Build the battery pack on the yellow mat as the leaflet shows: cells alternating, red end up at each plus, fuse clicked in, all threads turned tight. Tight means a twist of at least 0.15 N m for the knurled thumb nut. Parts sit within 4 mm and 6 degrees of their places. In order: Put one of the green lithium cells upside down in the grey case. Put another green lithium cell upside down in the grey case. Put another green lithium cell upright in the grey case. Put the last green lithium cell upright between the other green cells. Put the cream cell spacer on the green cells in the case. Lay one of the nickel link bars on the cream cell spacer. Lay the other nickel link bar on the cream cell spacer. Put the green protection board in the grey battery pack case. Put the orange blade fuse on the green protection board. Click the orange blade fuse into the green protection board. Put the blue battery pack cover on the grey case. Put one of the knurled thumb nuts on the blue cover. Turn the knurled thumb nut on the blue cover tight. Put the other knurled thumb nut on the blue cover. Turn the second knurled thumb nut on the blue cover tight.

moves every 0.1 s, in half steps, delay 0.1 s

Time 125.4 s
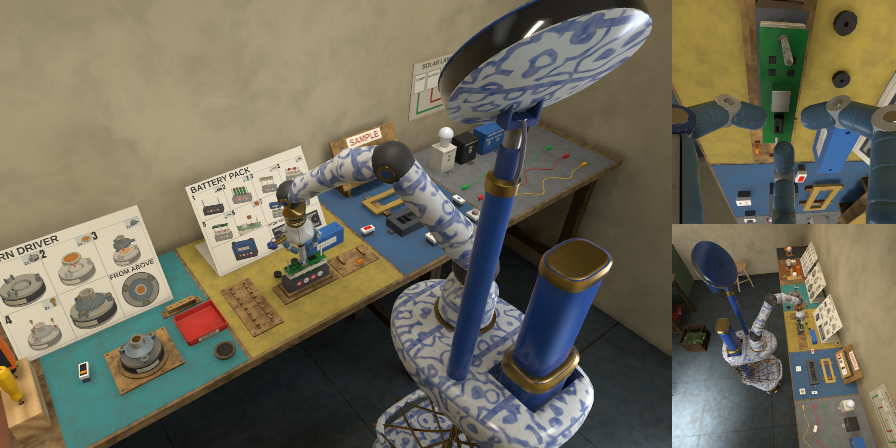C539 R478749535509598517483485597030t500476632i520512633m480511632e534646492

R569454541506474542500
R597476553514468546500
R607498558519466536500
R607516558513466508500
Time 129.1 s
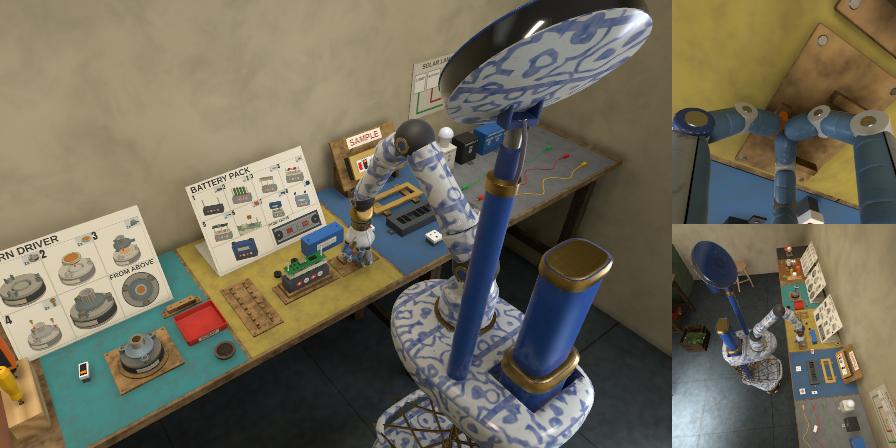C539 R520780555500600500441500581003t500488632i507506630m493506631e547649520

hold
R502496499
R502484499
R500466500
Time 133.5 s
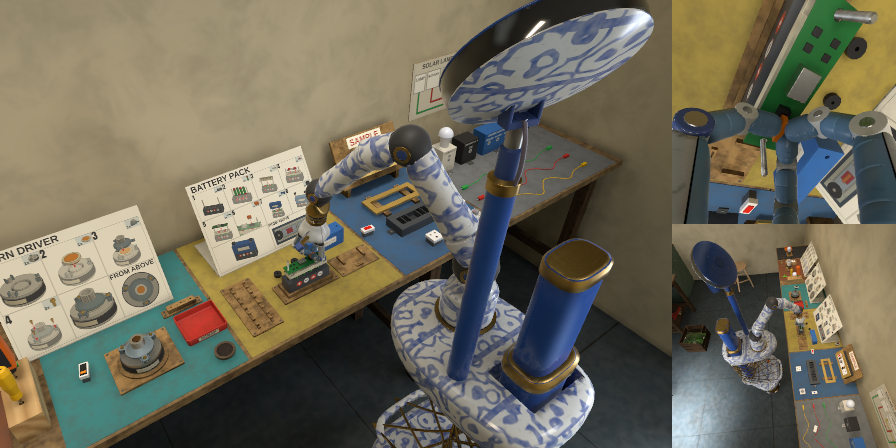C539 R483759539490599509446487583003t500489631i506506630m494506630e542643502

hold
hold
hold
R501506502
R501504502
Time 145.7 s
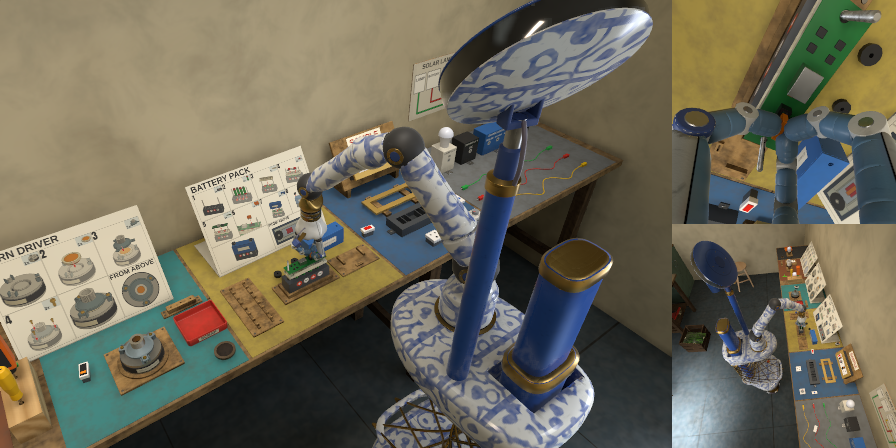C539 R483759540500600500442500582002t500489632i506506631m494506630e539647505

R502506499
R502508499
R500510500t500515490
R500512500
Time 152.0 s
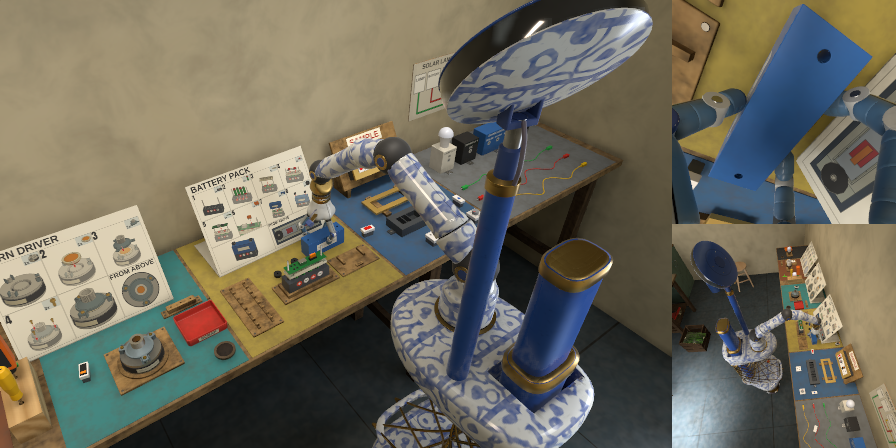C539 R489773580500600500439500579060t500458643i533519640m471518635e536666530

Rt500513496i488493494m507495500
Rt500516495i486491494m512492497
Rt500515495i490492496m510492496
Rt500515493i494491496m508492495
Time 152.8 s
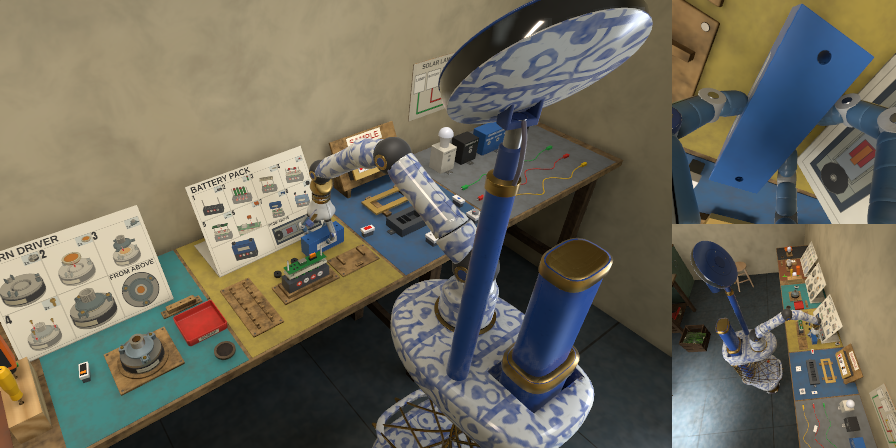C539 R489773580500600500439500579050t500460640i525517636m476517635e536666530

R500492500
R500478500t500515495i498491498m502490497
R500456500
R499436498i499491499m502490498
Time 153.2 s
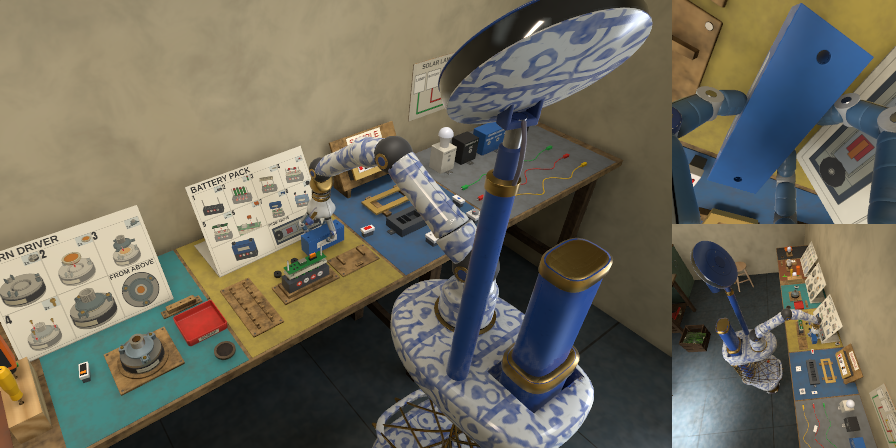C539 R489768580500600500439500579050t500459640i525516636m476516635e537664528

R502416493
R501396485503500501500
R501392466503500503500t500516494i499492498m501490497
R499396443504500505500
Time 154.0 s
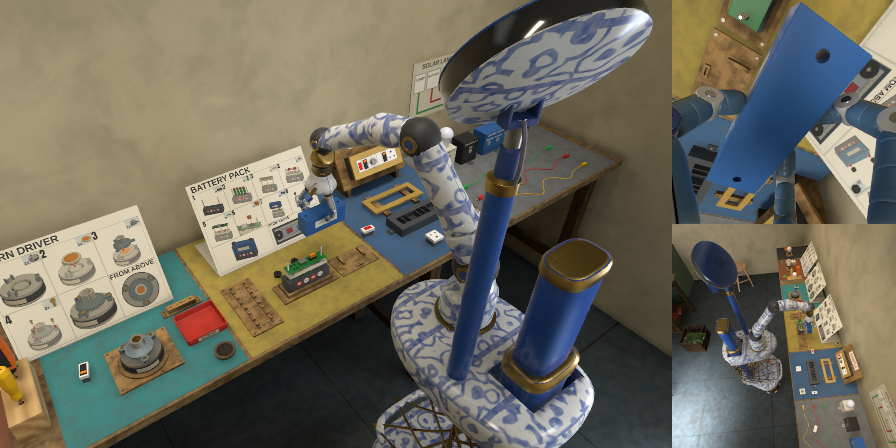C539 R489734557495600504440494580050t500459640i525516636m476516635e550640506

R506492377494502494500
R510498376494504494500
R512502383494504496500
R514504395496502495500
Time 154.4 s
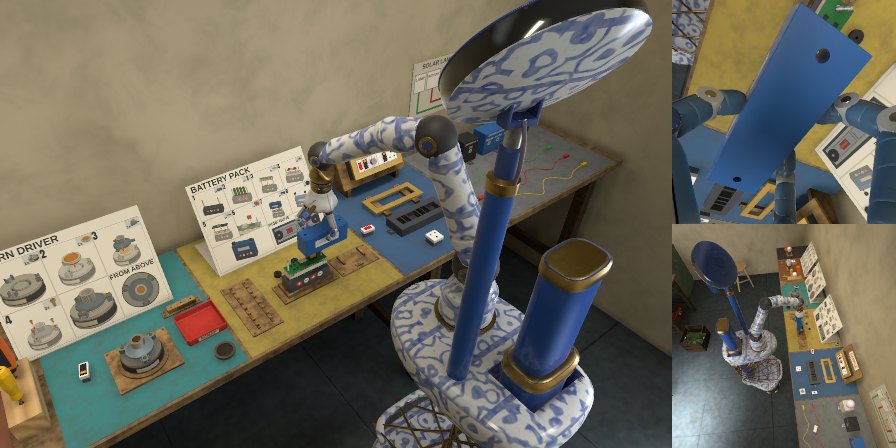C539 R491733531498600502442498582050t500459640i525516636m476516635e556634495

R514514423
R508530461
R500530489
R499516498
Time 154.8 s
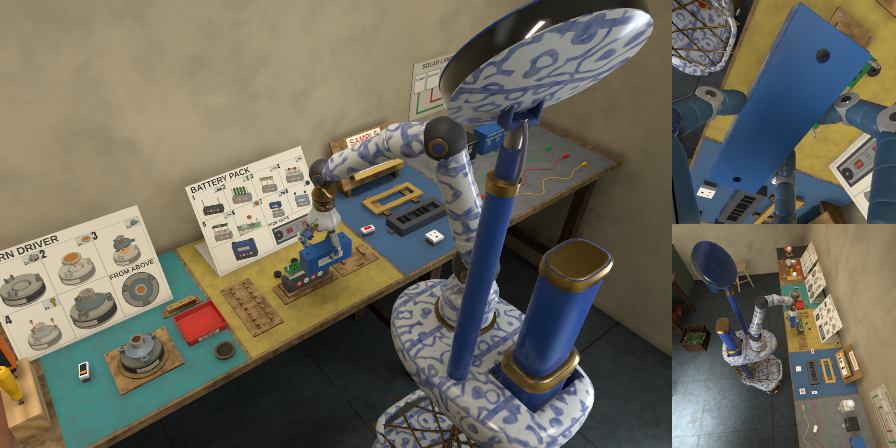C539 R493737521500600501442499582050t500459640i525516636m476516635e558633491

R500504500498500501500
hold
R500498500
hold
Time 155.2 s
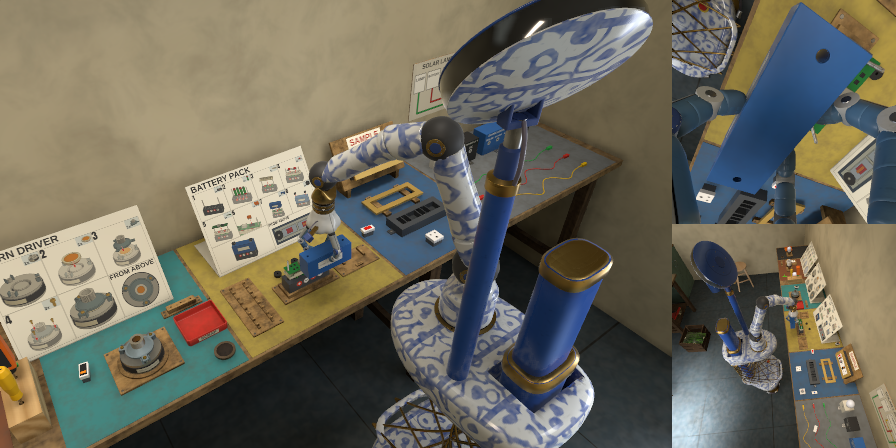C539 R492738521500600500443500582050t500459640i525516636m476516635e557633492

hold
R500498500
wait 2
R500498500
hold
R499498503
R486500515
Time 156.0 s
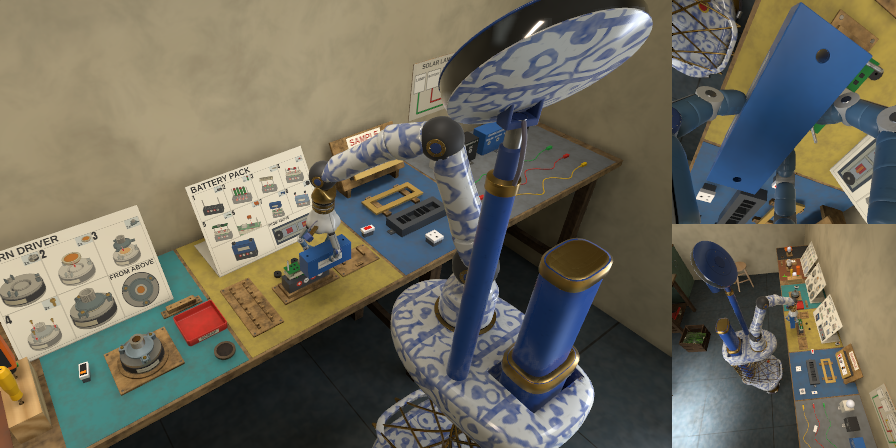C539 R492738521500600500442500582050t500459640i525516636m476516635e557633492

R472500529501500502500
R459502542
R453500548501498504500
R452500551
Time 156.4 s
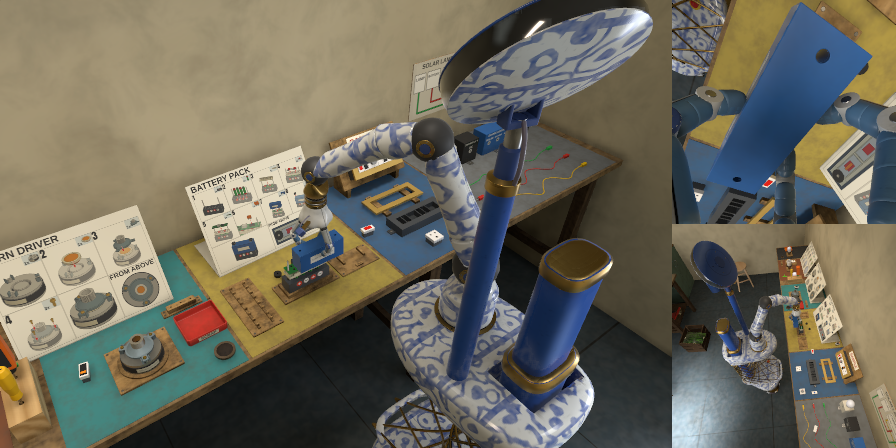C539 R484738529499600500442499581050t500459640i525516636m476516635e550637497

R453504548501498504500
R466524535
R480546522
R493552509
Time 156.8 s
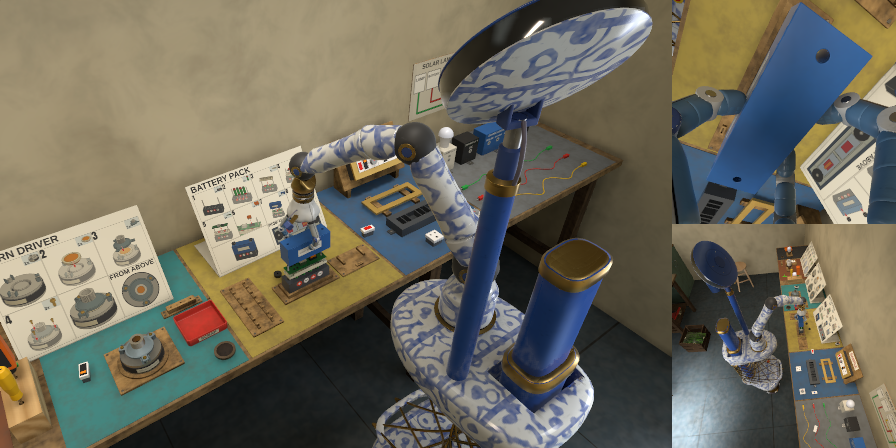C539 R477743537498600501441498581050t500459640i525516636m476516635e542643503

R499546503
R500532500
R500524500
R502522499
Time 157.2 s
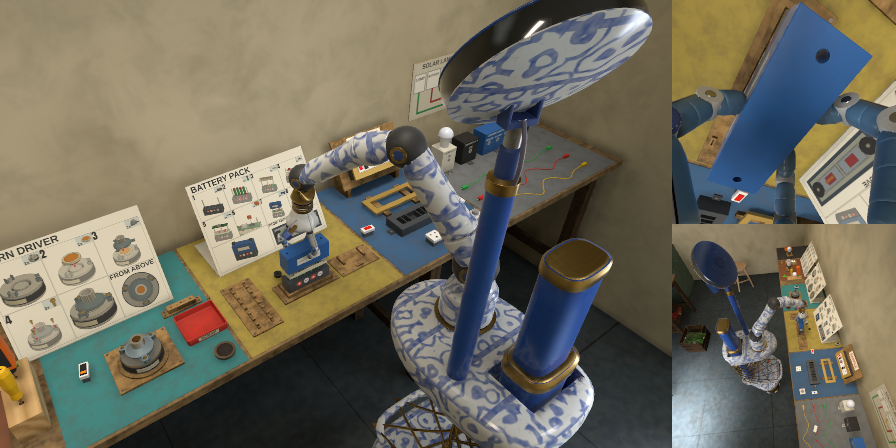C539 R476751538497600501441498581050t500459640i525516636m476516635e540645504

R502524499
R500526500
R500528500
R500526500
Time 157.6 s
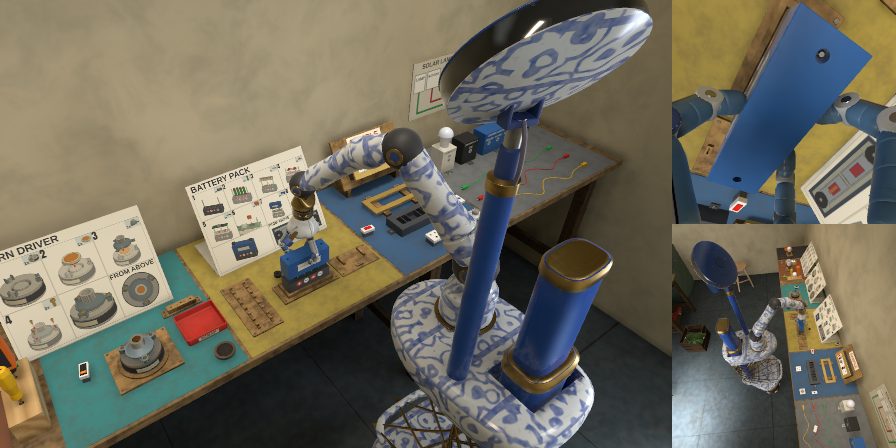C539 R477756538498600501441498581050t500459640i525516636m476516635e538647505

R502520499
R502510499
hold
R500500500
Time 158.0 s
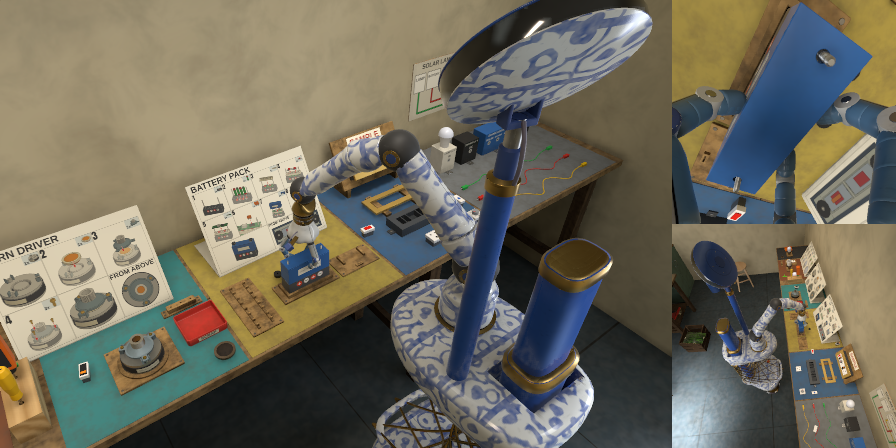C539 R477760538497600501441498581050t500459640i525516636m476516635e536648506

hold
Rt500514495i498496499m501493499
Rt500504499i500498500m500497500
Rt500499501i500500501m499500500
Rt500498502i502500502m499501500
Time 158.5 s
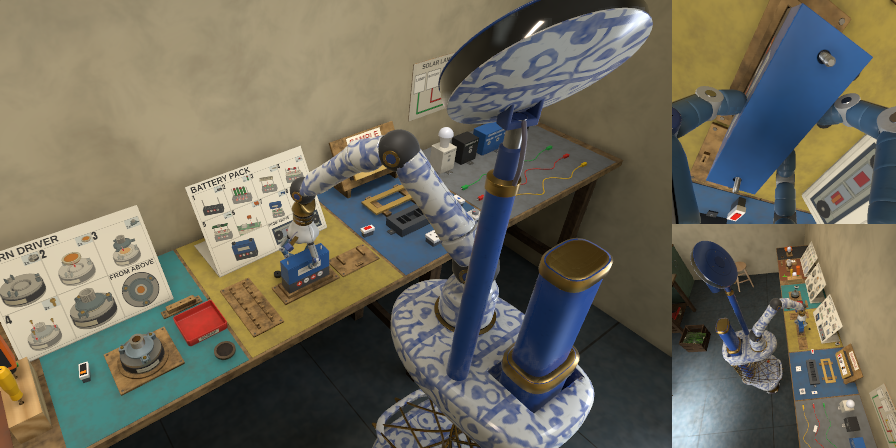C539 R477760538497600501441498581052t500458641i525517637m475516635e536649506

Ri502500503m498501500
Rt500498503i503501504m497501500
Rt500495505i506502508m493503503
Rt500492505i513506508m486507512
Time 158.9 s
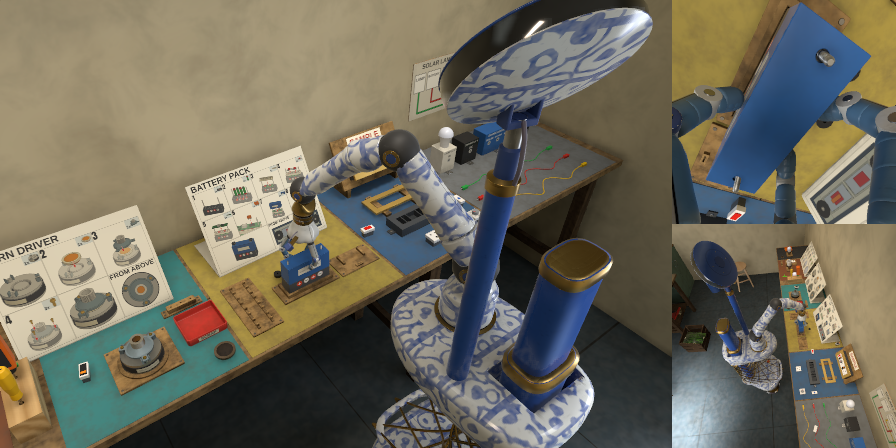C539 R477760538497600501441498581060t500455645i529519642m472518636e536649506

Rt500497503i511505505m488506511
Rt500501500i506503501
Rt500504499i502500500m498500502
hold
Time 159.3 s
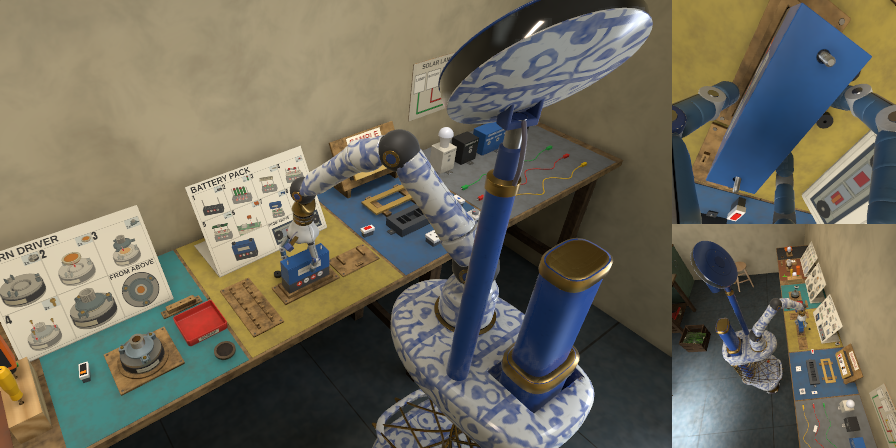C539 R477760538497600501441498581077t500453647i539523647m460524646e536649506

hold
hold
R500496500
R500484500
R500468500
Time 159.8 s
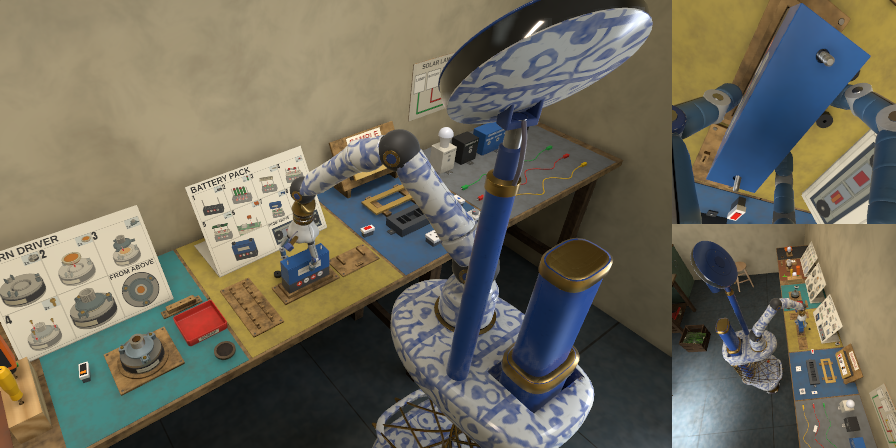C539 R477759538497600501441498581076t500454647i540523647m460523647e537648506

R503458501
R503456501
R500472500
hold
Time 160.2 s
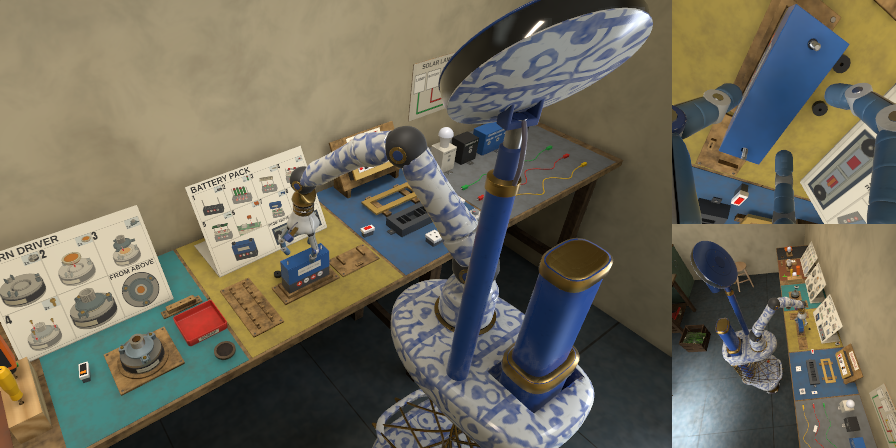C539 R477751538497600501441497581076t500454647i540523647m460523647e540645504

hold
R500500500
hold
hold
R501500502
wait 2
R500500500
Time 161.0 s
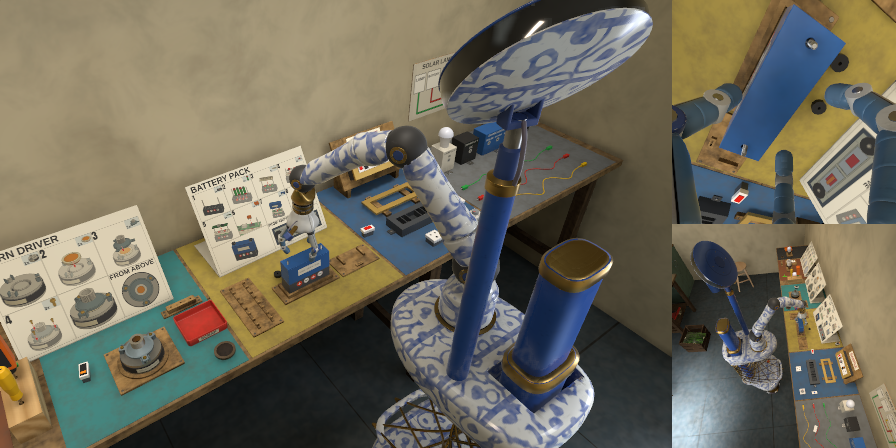C539 R477751538497600501441498581076t500454647i540523647m460523647e540645504

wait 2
R500486500t500506497i495497495m505497497
R500470500501496502500t500510492i490494488m510494490
R496462501501480502500t500512488i489494486m510494488
R492462503503462503500t500511489i490495490m510494489
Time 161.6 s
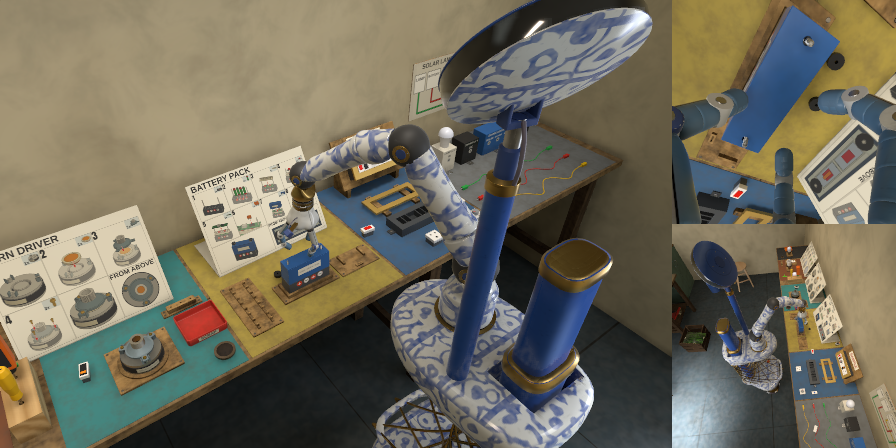C539 R476746538496600501436497577055t500464639i530517637m469518638e542644504

R486468503505446502500t500509493i497498496m508495494
R484476503507436502500i497498499m503498497
R484484503507432502500i497498500m503498499
R484488503507430502500t500501502i497498499m503498499
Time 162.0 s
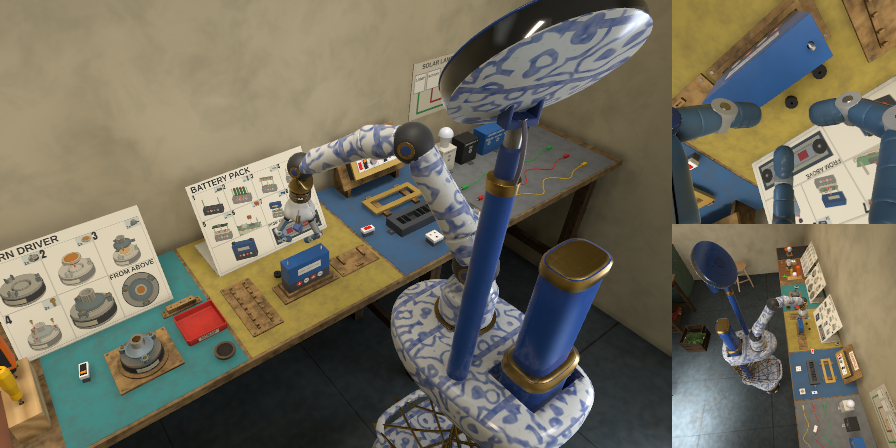C539 R473740539494600503409493541040t500473632i525514633m475514632e544643505

R484492503509430501500t500501502i488493494m513493494
R484496503509430501500t500498500i499500500m501500500
R484496503509432501500t500501499
R485498505511430502500i505503503m494503503
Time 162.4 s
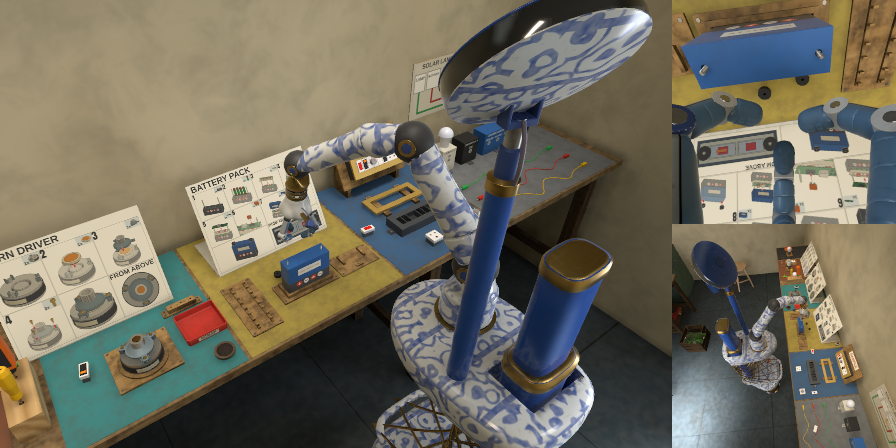C539 R470739540491600504401492489034t500472633i520512631m480512631e544644508

R484500503511430502500
R484500503511432500500
R483500506511432500500
R482498504513430500500
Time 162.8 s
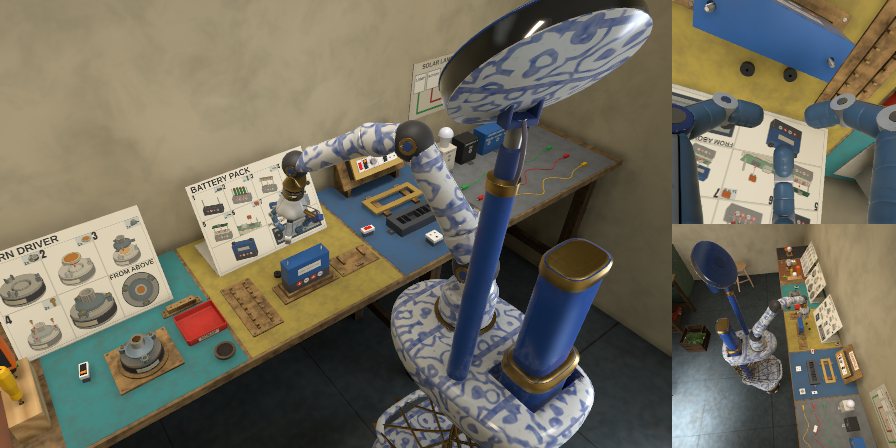C539 R467739541488599506416493446036t500474633i523513632m477513632e545645510

R484498503513430500500
R486500503513432500500
R484504503513432500500
R484508503515430499500
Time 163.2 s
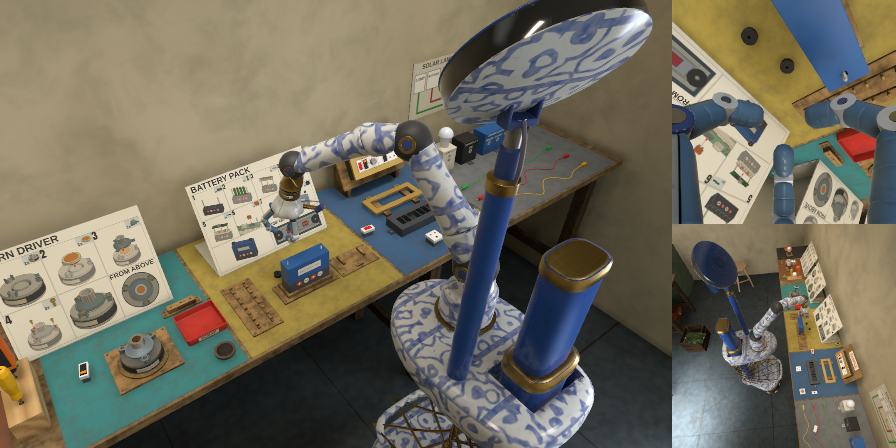C539 R463739542485599507460501408036t500474633i523513632m477513632e545647515

R484514503515430499500
R484520503514432497500
R483532506513432495500
R482544504510432492500
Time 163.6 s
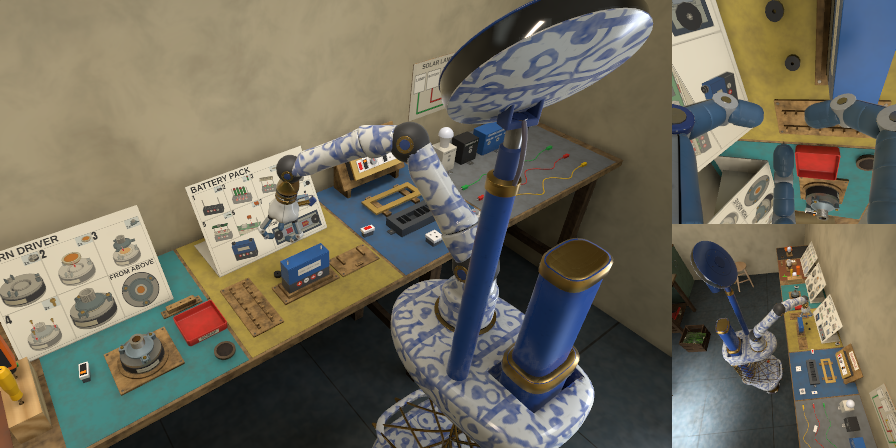C539 R459743542483598508505509401036t500474633i523513632m477513632e544650518

R482566504506434485500
R485588505499440479500
R487598505495458479500
R491596503493476481500
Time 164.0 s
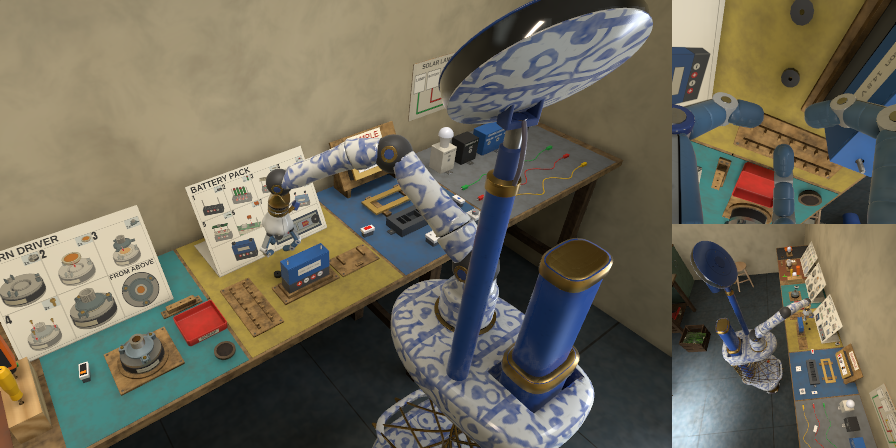C539 R456759543493600503551506414036t500474633i523513632m477513632e536662526

R496574501497490491500
R500552500499496498500
R502526499
hold
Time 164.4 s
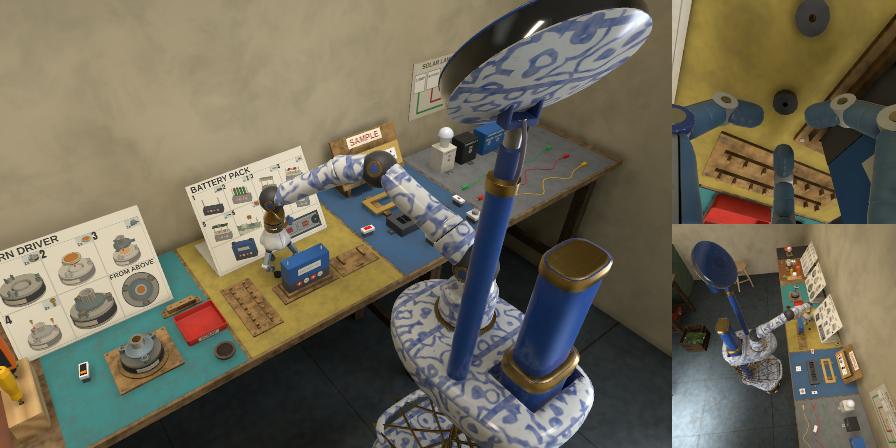C539 R456774543500600500558500418036t500474633i523513632m477513632e528676529

hold
hold
hold
R500514500t500501499i499499500m501500500
R499528498
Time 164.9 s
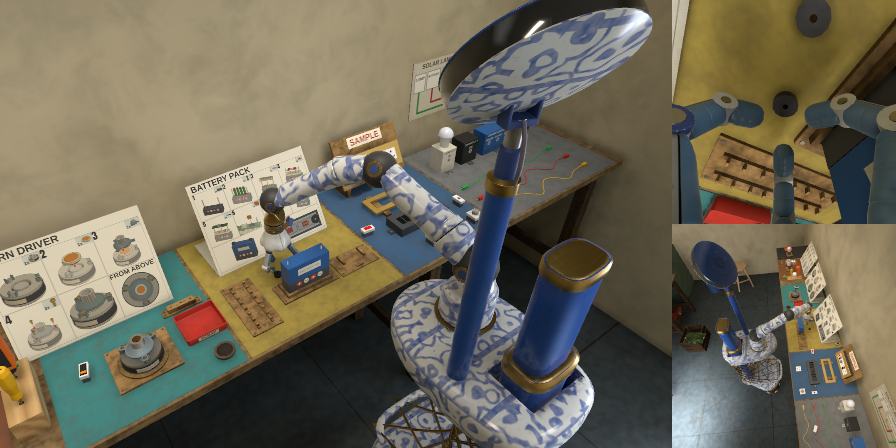C539 R456774543500600500558500418036t500474633i523513632m477513632e528677529

R499536498
R501536497
R501530497
R501524497
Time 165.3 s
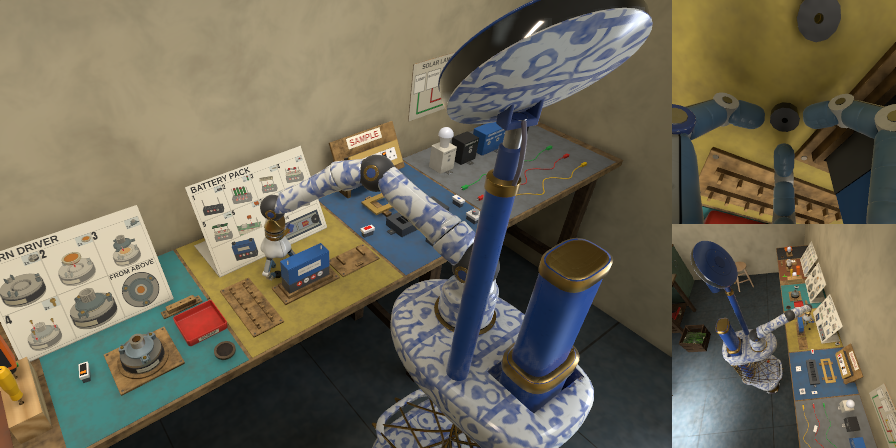C539 R456782543500600500558500418035t500475632i522512632m478513632e526680530

hold
R500504500
hold
hold
Rt500502500i498499500m502499500
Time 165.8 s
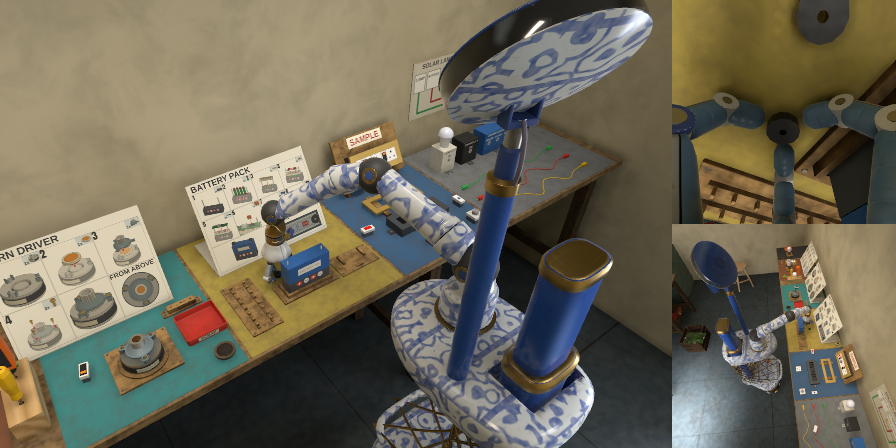C539 R456784543500600500558500418034t500475632i522512632m478513632e526681530

Rt500504500i496498500m504498500
Ri496498500
Rt500504500i496498500m504498500
Ri496498500m504498500
Rt500503500i496498500m504498500
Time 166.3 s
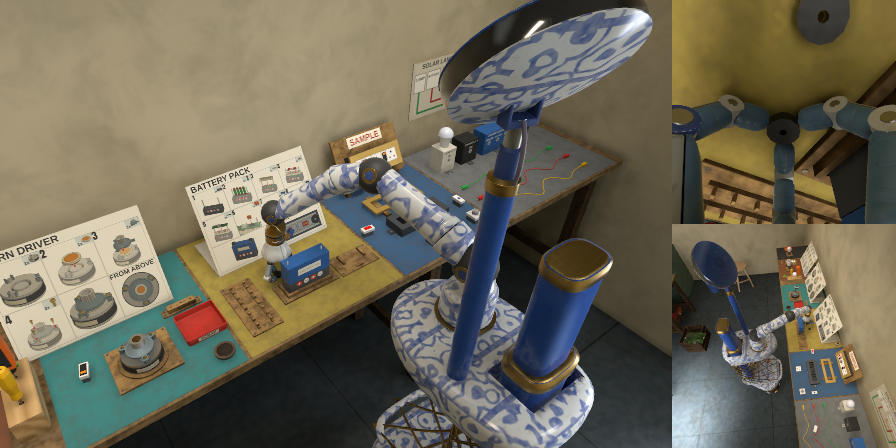C539 R456784543500600500558500418025t500479632i517510632m482511632e526681530

Rt500503500i498499500m504497500
Rt500500499i498499499m501499499
Rt500502498i495497497m504497497
Rt500504497i493495495m507496495
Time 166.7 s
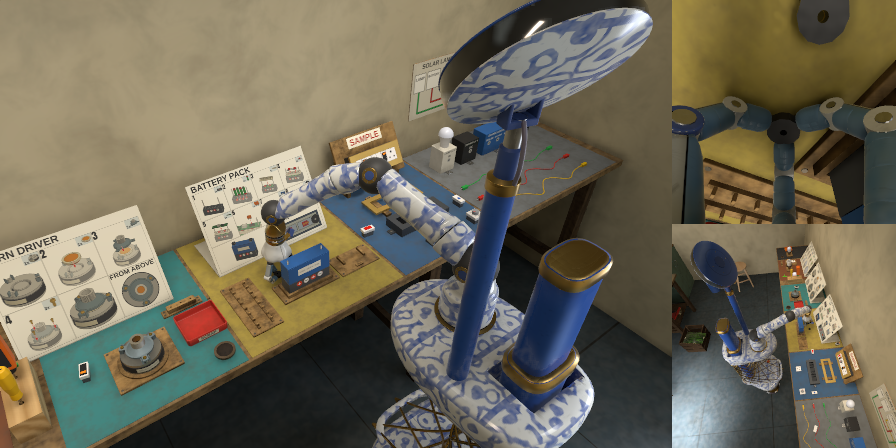C539 R456784543500600500558500418022t500480632i516509633m484509632e526681530

Ri493496495
Rm506497496
hold
Ri494497497
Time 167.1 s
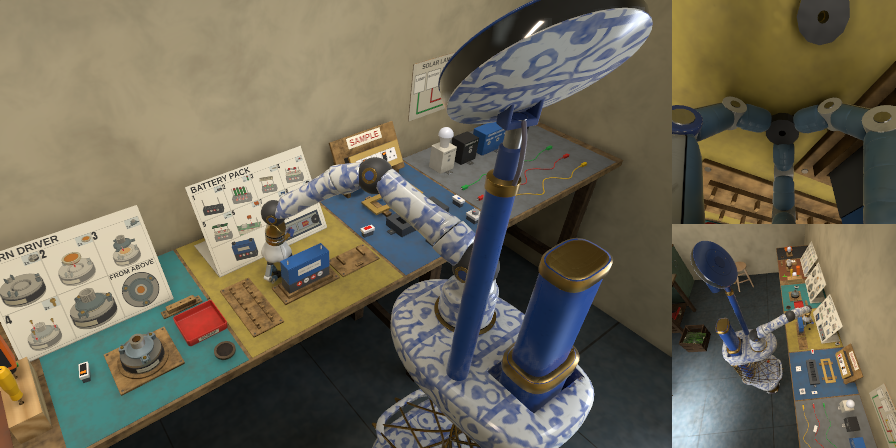C539 R456784543500600500558500418020t500480632i515508632m485509632e526681530

hold
R500496500
R500486500
R502472499
